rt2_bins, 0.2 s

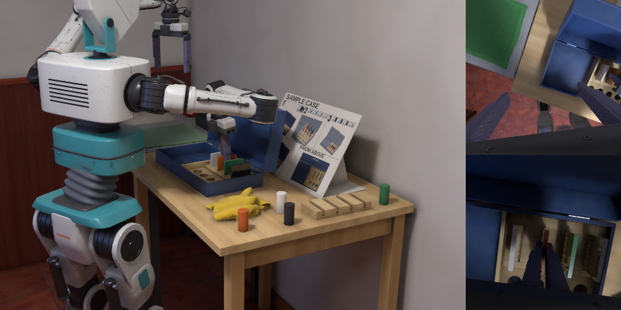R 425 -227 68, 14 -7 -99, -45 -89 0, 7. L 503 75 357, 0 0 -100, 0 -100 0, 128. Base. Camera -1256 -1378 744, 79 53 -31, 56 -83 0

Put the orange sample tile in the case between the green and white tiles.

0 128 128 126 128 128 128 255 128 128 128 128 128 128 0 128 128 128
